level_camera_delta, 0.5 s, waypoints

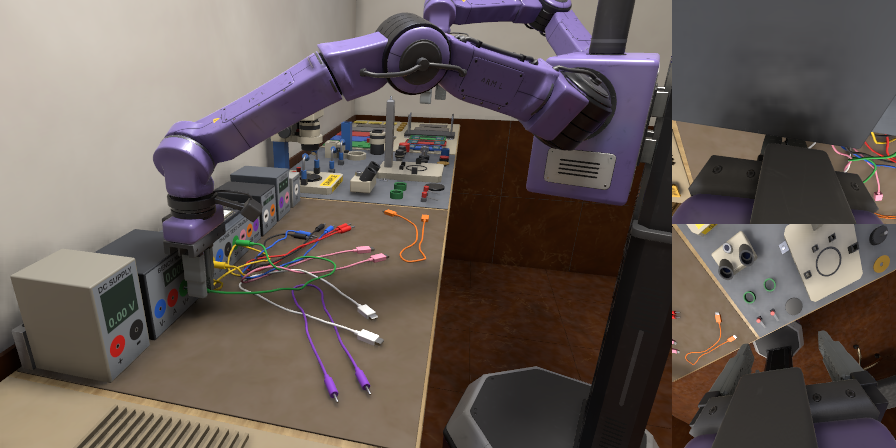R 259 151 1294, 0 100 0, 54 0 84, 94. L -212 363 651, -3 100 0, 26 0 97, 10. Base. Camera 412, 0 37 93, 100 0 0

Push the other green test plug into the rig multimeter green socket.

R499501500 L480501505501500501490 B500500500
